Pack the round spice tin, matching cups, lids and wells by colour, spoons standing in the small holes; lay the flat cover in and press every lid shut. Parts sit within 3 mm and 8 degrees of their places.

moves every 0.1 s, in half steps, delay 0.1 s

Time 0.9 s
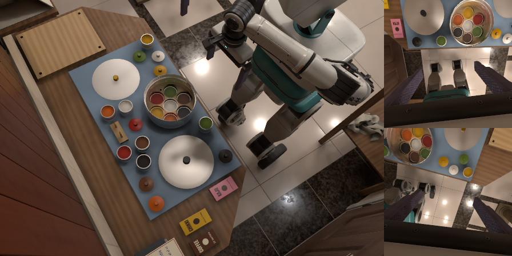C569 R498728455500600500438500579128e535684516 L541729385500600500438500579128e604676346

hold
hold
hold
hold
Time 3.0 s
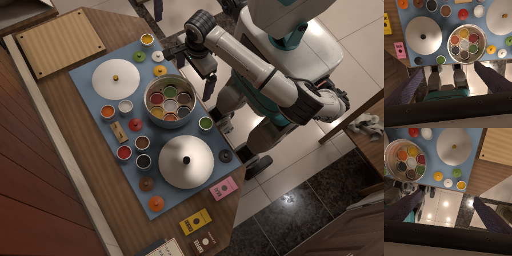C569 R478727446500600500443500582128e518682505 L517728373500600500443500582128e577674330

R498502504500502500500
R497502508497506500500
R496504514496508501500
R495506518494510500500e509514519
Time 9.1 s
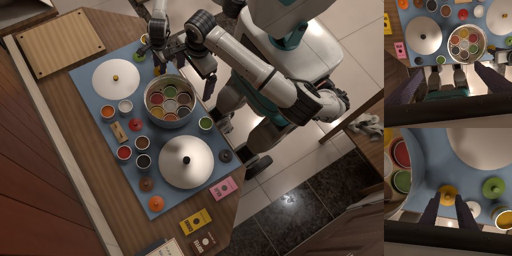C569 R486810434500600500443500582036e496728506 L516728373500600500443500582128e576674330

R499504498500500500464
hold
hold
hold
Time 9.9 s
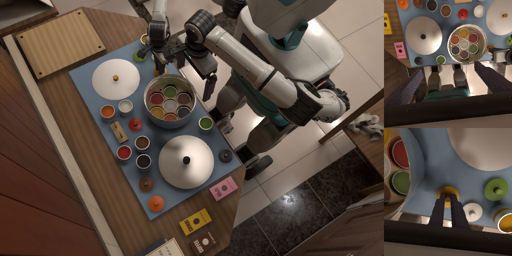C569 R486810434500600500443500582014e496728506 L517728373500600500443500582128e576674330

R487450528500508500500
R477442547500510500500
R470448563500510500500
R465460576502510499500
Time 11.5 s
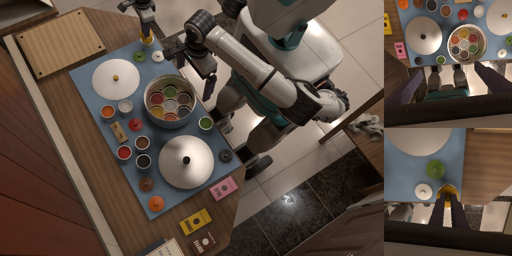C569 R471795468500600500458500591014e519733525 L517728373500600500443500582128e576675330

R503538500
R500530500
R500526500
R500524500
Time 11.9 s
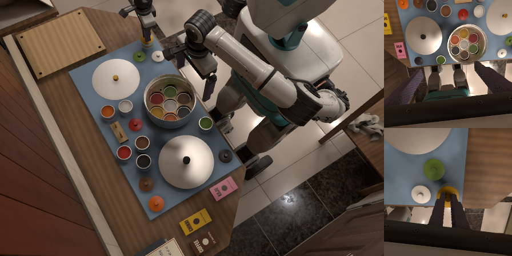C569 R471801468500600500458500591014e520732525 L517728373500600500443500582128e576674330

R500528500
R500536500
R500538500
R500532500 L494506500500500500460
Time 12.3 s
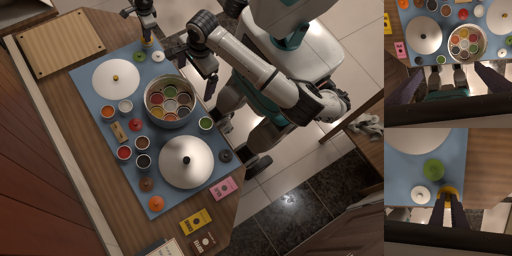C569 R471802468499600500458499591014e519732525 L517728373500600500443500582128e576674330

R502502496 L506530489500500500460e514498480
R502468485499498498500 L521556476498500501460
R506434458499496498500 L533570465
R511418434500494500500 L541576462498500501460
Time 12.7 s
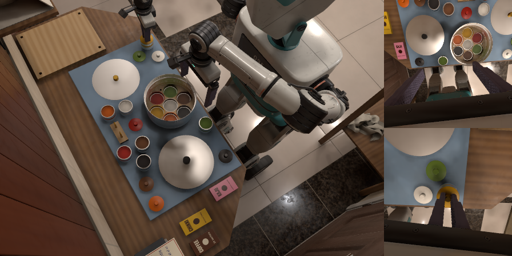C569 R471795464500600500457501590014e517732523 L521739369499600499443500582098e581676322

R514430416500494500500 L541582462497500503460
R514444407500494500500 L539584463497500503460e529516451
R516452403500494500500 L541582462498500501477e530516455
R518460399500494500500e432462432 L541582462498500501500e527520458
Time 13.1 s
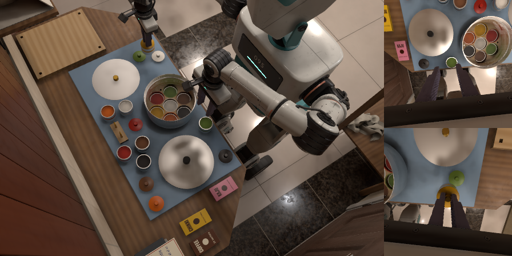C569 R475782444500600500453500588014e502726513 L530757360497600498443500582036e587679311

R516466398499494498500e437458425 L541584462e524522460
R515472396499494498500e443460420 L541584462498500501500
R517478395499494498500e447466413 L539582463498500504500
R518482393498494501500e455464406 L539582463498500504500
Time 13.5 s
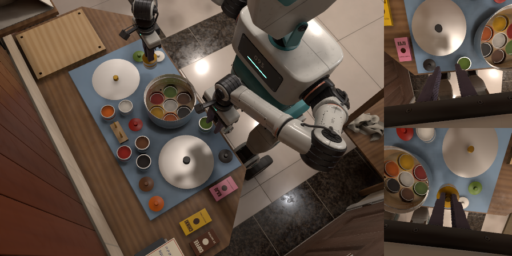C569 R478775421501600501449500586014e489717494 L539775352495600497443500582036e592684302

R518488393498494501500 L541582462497500503500
R517494392498494501500 L541582462
R517502392 L539582463498500501500
R518510396497496500500 L538580464497500503500
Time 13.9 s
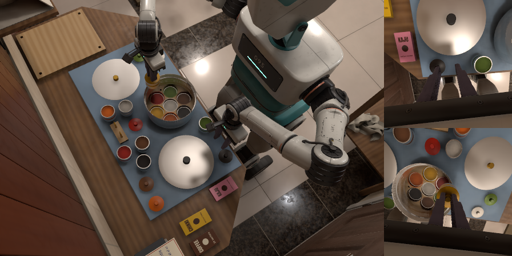C569 R482774398500600501446499584014e482712472 L547793343493600495443500582036e595692295

R514512413497494500500 L533566471
R510512438 L526548478498500501500
R505508466 L514526488
hold
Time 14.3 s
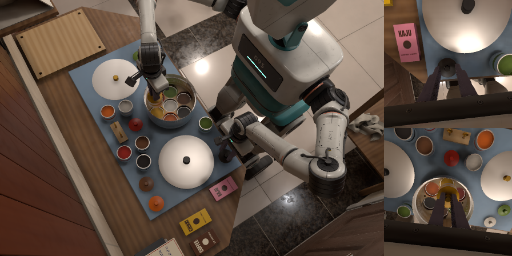C569 R484776383501600500443500582014e480712458 L553804338492599494443500582036e597697292

hold
L500498500
hold
R500506500
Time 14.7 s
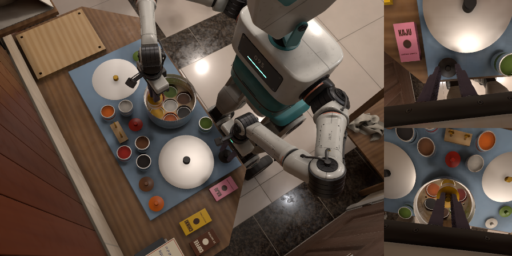C569 R484776383500600500443501583014e480712459 L553804339492599494443500582036e597697292

R501538502e499508498
R503572503500498500500
R501584502
R501580502500500500500
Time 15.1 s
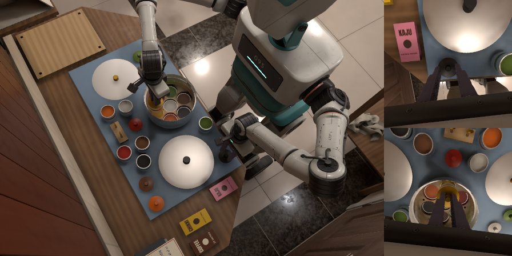C569 R484789384500600500443500582014e479717459 L553804339492599494443500582036e597697292

R500564500
R500546500
R500528500
R500516500500500500514
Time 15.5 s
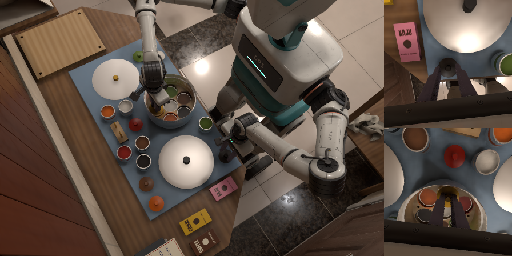C569 R484800384500600500443500582014e478722458 L553804339492599494443500582036e597697292

R500508500
hold
hold
R498500501
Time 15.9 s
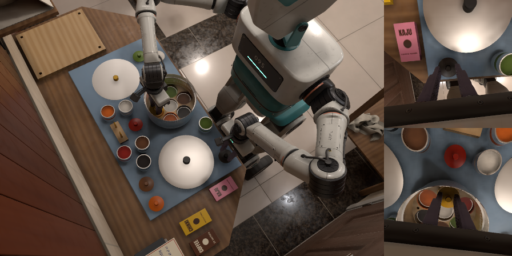C569 R485800384500600500443500582028e478722458 L553804339492599494443500582036e597697292

R498474501
R498444501
R493422495498500501500e506458500
R481422487498500504508e506460495
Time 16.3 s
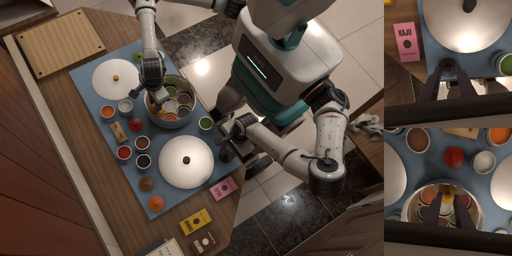C569 R484790383500600499443500582028e479717459 L553804339492599494443500582036e597697292

R458450473497500505500e503482482
R439490461497500505500e500498470
R433526457497500505500
R440550459497500505500
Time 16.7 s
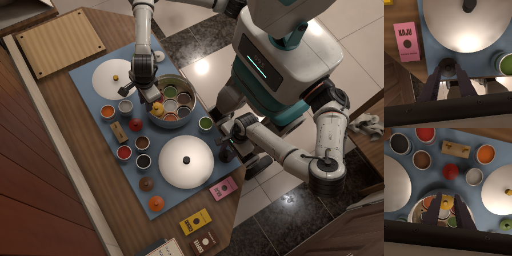C569 R472786376496600497443500582036e479716453 L553804339492599494443500582036e597697292

R450568467497500505500
R460574476495500507500
R477568486
R489554494495500504500
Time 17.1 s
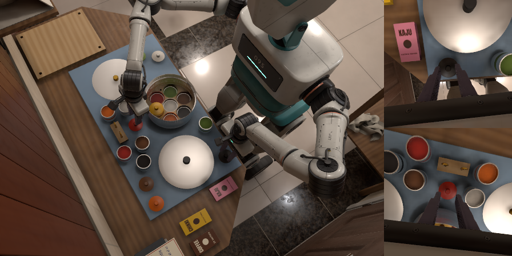C569 R464801371493600495443500582036e479723448 L553804339492599494443500582036e597697292

R495530497
hold
hold
hold
R503524500
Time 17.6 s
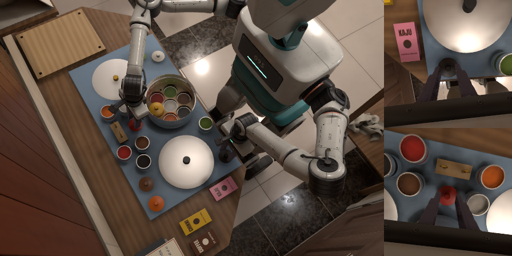C569 R463804370492599494443500582036e479725448 L553804339492599494443500582036e597697292

R504544499500500500464
R502536499
hold
hold
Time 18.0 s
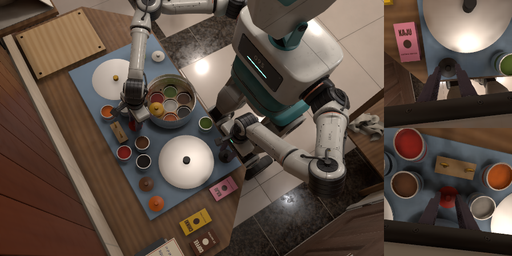C569 R464810370492599494443500582036e479728447 L553804339492599494443500582036e597697292

hold
hold
R502498499
R500470497
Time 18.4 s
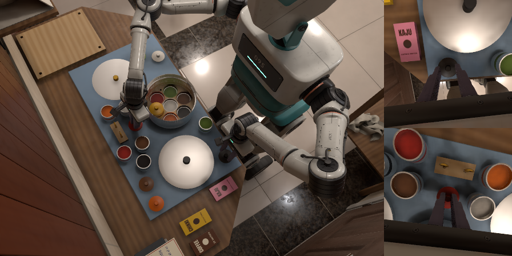C569 R463810370492599494443500582014e479728447 L553804339492599494443500582036e597697292

R496438490
R493420474
R489424454
R483444432
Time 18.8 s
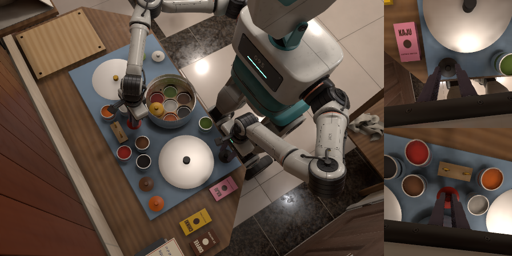C569 R462797366492599494443501582014e480722443 L553804339492599494443500582036e597697292

R480470414
R478492405
R476504406500500503500
R479508422
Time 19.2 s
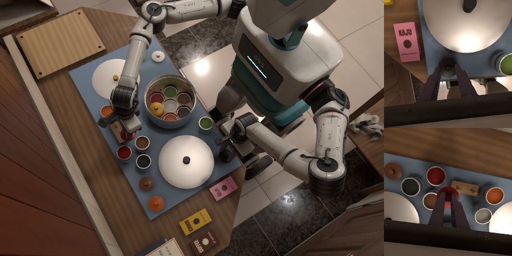C569 R458792348493600495443500582014e487723420 L553804339492599494443500582036e597697292

R484508442
R489504470
hold
R497502500
